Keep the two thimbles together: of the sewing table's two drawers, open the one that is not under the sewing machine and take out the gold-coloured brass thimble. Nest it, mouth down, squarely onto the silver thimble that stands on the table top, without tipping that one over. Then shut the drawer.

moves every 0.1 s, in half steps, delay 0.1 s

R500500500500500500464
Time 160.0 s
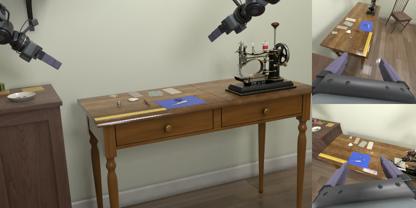C515 R561538653449554567570482569094e627447562 L403553617566561543549508413094e362455531

R492502497498500501500 L499500498
R481506488497502503500 L500500496
R461512476495504504500 L502498489498498501500
R439520463491504505500 L503496480498494501500
R425524454488506509500 L504496471498494501500
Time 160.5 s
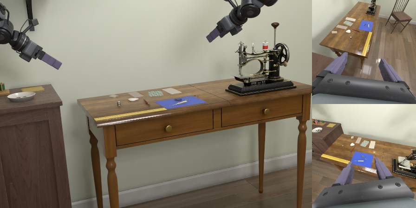C515 R552541648449555566572487568058e625452560 L404552615565561544551508414094e361454528

R419524450487508511500 L505498464496492501500
R417524450486506509500 L507496457496490501500
R417526450488506509500 L510494447496490501500
R417526450488508509500 L510492443496488501500
R417526450486508509500 L510492441496486501500
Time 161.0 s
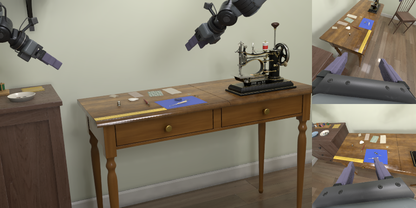C515 R530548634448558563578501563058e617467552 L406551602560564548559506419094e356450515

R418524452486506509500e455556466 L511494438496486500500
R417524450488506509500 L511494438496486500500
R419526450488508509500 L510492436494486502500
R420526451486508509500 L511492438496486501500
R418524452486508509500 L511494438496486500500
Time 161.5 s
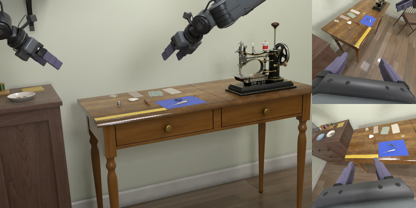C515 R507554621447561559581516556058e603481542 L409549585552567553569503428094e354445501

R419526450488508507500 L511494438496488500500
R417526450488508507500 L510492436496488501500
R417526450486508509500e429534465 L510492436496486501500
R420524451488508509500e429530465 L511492438498486501500
R419524450488508507500e428526469 L510494443498486501500
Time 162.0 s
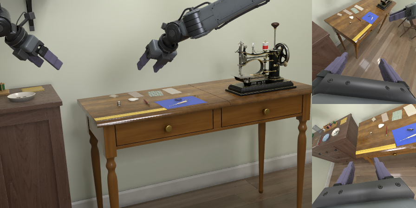C515 R484562607447564556583529547058e584492533 L412547567544569557578501437094e353439489

R419526450488508507500e427522472 L510496447497488499500
R417526450486508508500e426518475 L509494456497490499500
R420524451486508508500e427514476 L505496464498492501500
R423522454488508507500 L505496473500494500500
R439520463491506505500 L505498479500496500500
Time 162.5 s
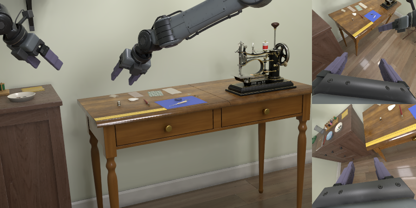C515 R461568593446567552584540536058e564496527 L414545556539570559584500445094e354435484

R458514473493504505500 L503500486
R480508486 L502500495500498500500
hold
L500500500
hold
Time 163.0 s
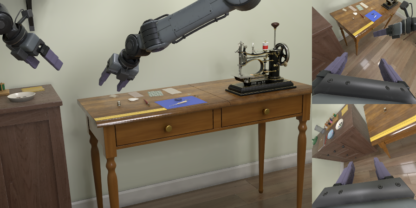C515 R456570589446567551584542533058e559497526 L414545554538570560584500446094e354435483

hold
B501497500
B504490500
B509479500
B513469500
B517460500
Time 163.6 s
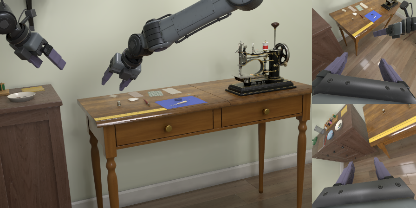C515 R460570594446567551584543533058e565497532 L419545558538571560584500446094e360435489

L503500501 B520453500
B522447501
B524442501
B525440500
B525440500
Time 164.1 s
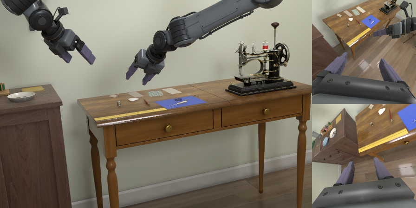C515 R483570615446567551584542534058e588497554 L442545579538570560584500446094e384435512

B524442500
B523445500
B521450500
B518456501
B515464501
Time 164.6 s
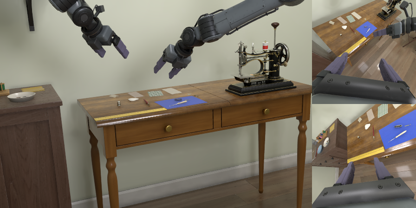C515 R507570638446567551584542534058e612497576 L466545603538570560584500446094e407435533

B511473500
B507483500
R497500497 B503493500
hold
hold
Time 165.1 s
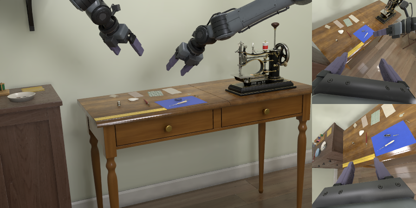C515 R515570646446567550584542534058e618497582 L474545610538570560585500447094e413435540

hold
hold
hold
hold
R500504500 L500504500
R500514500e500514500 L500514500e500514500
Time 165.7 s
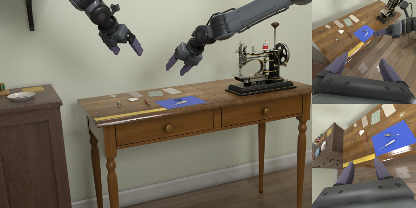C515 R515571646446567550584542534058e618497582 L474546610538570560585500447094e413435540

R500524500e500526500 L500524500e500526500
R500534500e502536499 L500534500e499534498
R500540500e500540500 L500540500e500540500
R500550500e499542503 L500550500e501548504
R500548500e499540503 L500548500e501546504
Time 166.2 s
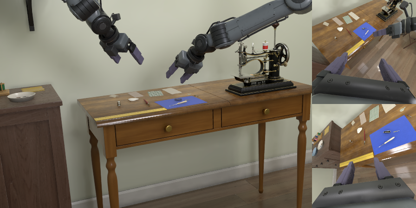C515 R515581646446567550584542534058e618507583 L474556610538570560584500447094e413445540

R500542500e500540500 L500542500e500542500
R500542500e500540500 L500542500e500542500
R500540500e500540500 L500540500e500540500
R500538500e500540500 L500538500e500538500
R500540500e500540500 L500540500e500540500
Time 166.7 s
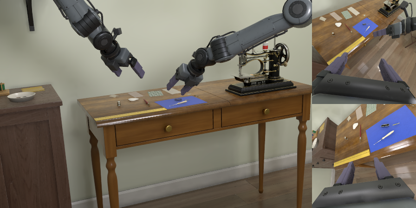C515 R514593646446567551584542534058e617518583 L474568610538570560584500446094e413457540

R502540499e500540500 L500540500e500540500
R500536500e501540497 L500536500e499538498
R499538498e499542498 L500538500e499538498
R500542500e500542500 L500542500e500542500
R500542500e500542500 L500542500e500542500
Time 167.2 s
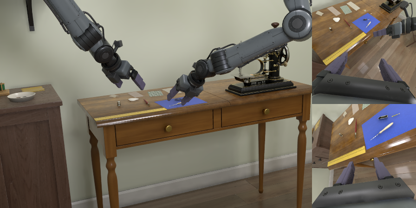C515 R515604646446567550584542534058e617529583 L474579610538570560585500447094e413468540

R500544500e501542502 L500544500e500542500
R500542500e500542500 L500542500e500542500
R501540502e500542500 L500540500e500540500
R500540500e500542500 L500540500e500540500
R499540498e500542500 L500540500e500540500
